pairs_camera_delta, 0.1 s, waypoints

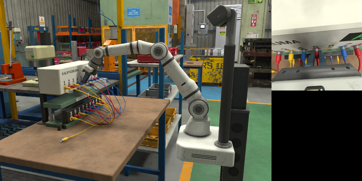R -337 -60 1572, -51 79 35, 32 -20 93, 14. Base. Camera 1381, -1 -98 -22

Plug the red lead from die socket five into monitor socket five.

position x=+2 y=+0 z=+0 rotation rx=-0.2 ry=+0.9 rz=-0.1 grip=+14 | base forward=+0 left=+0 turn_left=+0.0
